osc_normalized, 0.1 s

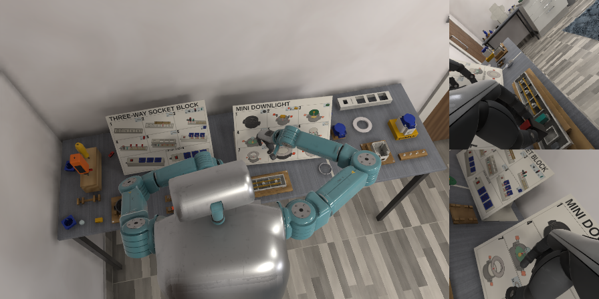R 482 -217 151, 0 1 -100, 83 56 0, 22, tips 15 21 125, 15 73 126, 6 44 74. L 366 -67 93, 1 1 -100, -12 99 1, 13, tips 15 -33 124, 21 -60 125, 4 -61 125. Base. Camera -276 -27 1498, 50 -1 -87, -10 -99 -4

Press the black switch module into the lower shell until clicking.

[0.005, -0.008, 0.005, -0.005, 0.001, -0.010, 0.53, 0.000, 0.000, 0.000, 0.000, 0.000, 0.000, 0.000, 0.000, 0.000, -0.001, -0.005, -0.010, 0.006, 0.000, -0.006, 0.99, 0.000, 0.000, 0.000, 0.000, 0.000, 0.000, 0.000, 0.000, 0.000, 0.000, 0.000, 0.000]
